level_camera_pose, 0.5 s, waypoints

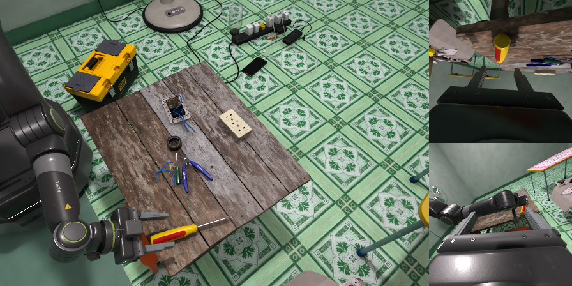R -389 522 40, 75 7 66, 60 34 -72, 110. L -121 667 166, 78 58 24, -29 0 96, 62. Camera 1080, 0 85 53, 100 0 0
R403630260575507566560534428110 L470667292578558524471500596062

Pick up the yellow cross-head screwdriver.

L473674292
